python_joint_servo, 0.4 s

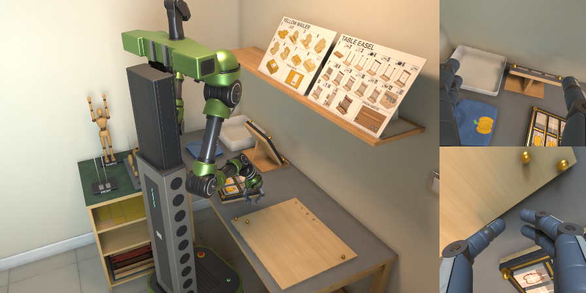R joints -21 -37 118 -39 -68 -103, 256 -223 92, 0 0 -100, -70 71 0, 18, tips 0 -18 146, 12 17 147, -12 18 147. L joints 44 8 139 86 -112 83, 475 323 517, 81 -18 -55, -14 -98 11, 126, tips 0 75 145, 12 -74 147, -12 -74 147. Torso joints 746. Base. Camera -790 -1274 1268, 54 67 -50, 77 -64 -3
right.servo_j([-0.362, -0.651, 2.063, -0.687, -1.184, -1.794])
right.gripper.move(0.018)
right.move_thumb(0.000, -0.018, 0.146)
right.move_index(0.012, 0.017, 0.147)
right.move_middle(-0.012, 0.018, 0.147)
left.servo_j([0.764, 0.147, 2.433, 1.506, -1.957, 1.453])
left.gripper.move(0.126)
left.move_thumb(0.000, 0.075, 0.145)
left.move_index(0.012, -0.074, 0.147)
left.move_middle(-0.012, -0.074, 0.147)
torso.move(0.746)
base.move(0.000, 0.000, 0.000)

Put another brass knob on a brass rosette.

right.servo_j([-0.097, -0.845, 2.048, -0.670, -0.773, -2.014])
right.move_middle(-0.012, 0.017, 0.147)
left.servo_j([0.763, 0.146, 2.432, 1.504, -1.956, 1.452])
